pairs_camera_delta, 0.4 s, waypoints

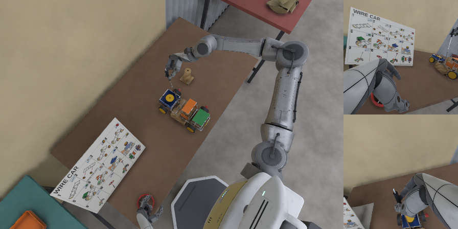R -15 -192 1031, -43 80 41, -56 -60 58, 2, tips 16 38 134, 17 63 136, 7 49 68, -11 47 60. L -82 430 1023, 44 -33 83, 81 55 -21, 39, tips 12 -13 134, 16 -89 135, 7 -47 80, -11 -43 72. Base. Camera 1204, 1 -38 -93

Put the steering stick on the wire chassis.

R: position x=+0 y=+0 z=+0 grip=+7 thumb thumb_x=-1 thumb_y=-6 thumb_z=+0 index index_x=+0 index_y=+7 index_z=+0 middle middle_x=+0 middle_y=+0 middle_z=+0 ring ring_x=+0 ring_y=-1 ring_z=+2 | L: position x=-1 y=+0 z=+0 rotation rx=+0.2 ry=+0.4 rz=+0.4 grip=+1 thumb thumb_x=+0 thumb_y=+0 thumb_z=+0 index index_x=+0 index_y=+0 index_z=+0 middle middle_x=+0 middle_y=+0 middle_z=+0 ring ring_x=+0 ring_y=-1 ring_z=+0 | base forward=+0 left=+1 turn_left=+0.0
